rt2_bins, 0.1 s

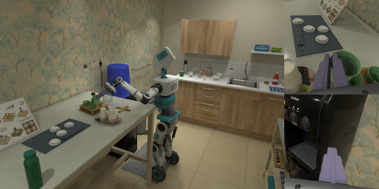R 488 -270 777, 72 63 -28, 66 -75 0, 0. L 309 825 1256, 32 83 -46, 94 -20 28, 7. Base. Camera -999 2051 1920, 52 -78 -34, -83 -56 2

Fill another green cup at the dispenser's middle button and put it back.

0 128 128 128 128 128 128 254 128 128 128 128 128 128 255 128 128 128
